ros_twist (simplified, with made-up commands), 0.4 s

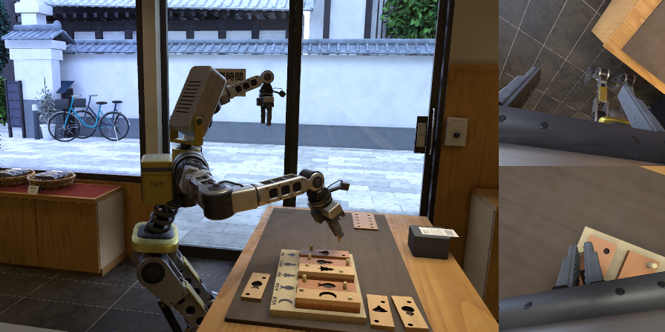R 486 -422 949, 51 14 -85, 26 -96 0, 8. L 431 376 1220, 0 0 -100, 0 -100 0, 110. Base. Camera -35 -1646 1403, 19 96 -19, 98 -19 2

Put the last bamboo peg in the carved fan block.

right_twist: {linear: {x: -0.012, y: -0.016, z: -0.001}, angular: {x: 0.00, y: 0.00, z: 0.00}}
right_gripper: {position: 0.000}
left_twist: {linear: {x: 0.000, y: 0.000, z: 0.000}, angular: {x: 0.00, y: 0.00, z: 0.00}}
left_gripper: {position: 0.110}
cmd_vel: {linear: {x: 0.000, y: 0.000}, angular: {z: 0.000}}
